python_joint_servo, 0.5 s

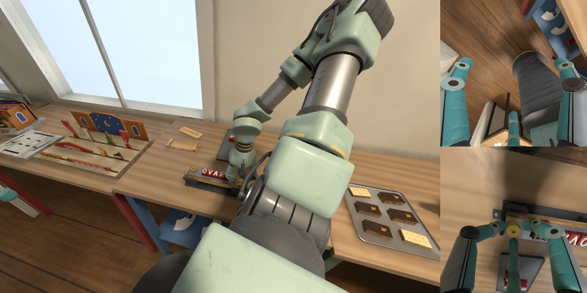R joints 11 128 -55 141 -105 43 -153, 182 -465 75, 0 0 -100, 99 -14 0, 34, tips 0 -25 147, 22 12 147, -21 12 147. L joints 119 16 -90 90 -104 121 -56, 452 29 318, 0 0 -100, 0 -100 0, 142, tips 0 82 147, 71 -41 147, -71 -41 147. Torso joints 347. Base. Head -62 39. Camera 64 -78 553, 36 -68 -64, -89 -47 0
right.servo_j([0.191, 2.227, -0.952, 2.464, -1.829, 0.754, -2.663])
right.gripper.move(0.034)
right.move_thumb(0.000, -0.025, 0.147)
right.move_index(0.022, 0.012, 0.147)
right.move_middle(-0.021, 0.012, 0.147)
left.servo_j([2.072, 0.283, -1.568, 1.572, -1.811, 2.112, -0.971])
left.gripper.move(0.142)
left.move_thumb(0.000, 0.082, 0.147)
left.move_index(0.071, -0.041, 0.147)
left.move_middle(-0.071, -0.041, 0.147)
torso.move(0.347)
base.move(0.000, 0.000, 0.000)
head.move(-1.087, 0.686)

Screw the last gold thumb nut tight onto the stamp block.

right.servo_j([0.195, 2.222, -0.950, 2.462, -1.826, 0.763, -2.632])
right.gripper.move(0.023)
right.move_thumb(0.000, -0.019, 0.147)
right.move_index(0.017, 0.010, 0.147)
right.move_middle(-0.018, 0.010, 0.147)
